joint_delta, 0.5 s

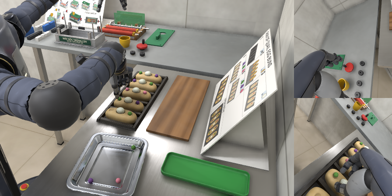R joints 117 57 -112 124 107 -46 -9, 429 -125 75, 1 -1 -100, 35 94 -1, 11, tips 15 28 125, 15 65 125, 6 43 74, -10 41 66, -22 39 59. L joints 105 60 -65 110 81 -99 46, 501 281 254, 0 0 -100, -100 0 0, 96, tips 15 12 123, 21 -106 124, 4 -106 125, -13 -107 122, -28 -104 102. Torso joints 635. Camera 291 -941 605, 24 79 -56, 96 -30 -1

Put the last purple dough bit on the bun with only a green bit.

R483698562501655312176501t500500500i500499500m500500500r500499501l500500500
